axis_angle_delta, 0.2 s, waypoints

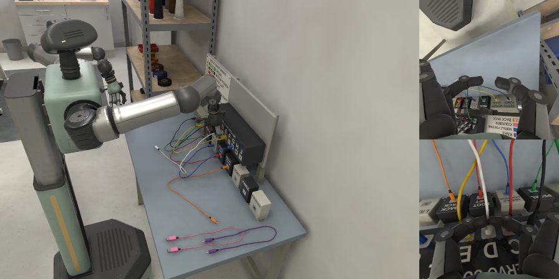R 659 -18 180, 19 9 -98, 2 100 9, 0, tips 0 -11 129, 23 104 128, 0 7 131, -23 103 128. L 264 441 155, 28 -27 -92, 52 85 -9, 18, tips 0 19 129, 23 -101 131, 0 -17 130, -23 -96 135. Base. Camera 99 -1102 1020, 36 73 -59, 92 -39 8

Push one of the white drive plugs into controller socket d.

right position: 1.4 -0.2 0.1; rotation: 0.38 -0.89 0.27 0.4; gripper: 0.0; thumb: 0.0 0.7 -0.4; index: 0.0 0.1 -0.1; middle: 0.0 -1.0 -0.6; ring: 0.0 0.0 0.0
left position: 0.1 0.0 0.0; rotation: -0.01 1.00 -0.03 0.1; thumb: 0.0 -0.1 -0.1; index: 0.0 -0.3 -0.3; middle: 0.0 0.0 0.0; ring: 0.0 -0.5 -0.4
base: 0.0 0.0 0.0
